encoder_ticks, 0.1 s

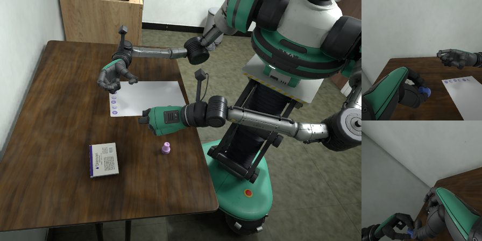R joints 3 26 29 95 106 -60 13, 510 -355 167, 32 95 -4, 95 -32 -1, 32, tips 16 15 108, 16 79 109, 6 44 74, -10 40 66, -22 39 59. L joints 74 7 -79 74 75 -35 35, 516 -231 122, -28 -56 -78, -82 56 -11, 11, tips 15 -34 124, 23 -58 125, 6 -61 125, -10 -43 56, -22 -41 51. Torso joints 216. Camera 965 86 655, -65 -32 -69, -57 81 16
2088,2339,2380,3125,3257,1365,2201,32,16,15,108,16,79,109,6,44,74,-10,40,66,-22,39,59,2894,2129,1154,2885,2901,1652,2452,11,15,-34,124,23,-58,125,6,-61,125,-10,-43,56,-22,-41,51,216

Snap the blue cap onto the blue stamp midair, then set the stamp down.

2088,2339,2380,3125,3257,1366,2202,32,16,15,108,16,79,109,6,44,74,-10,40,66,-21,39,60,2933,2104,1113,2892,2829,1602,2484,0,15,-41,122,23,-55,124,6,-57,123,-10,-43,56,-21,-41,51,216
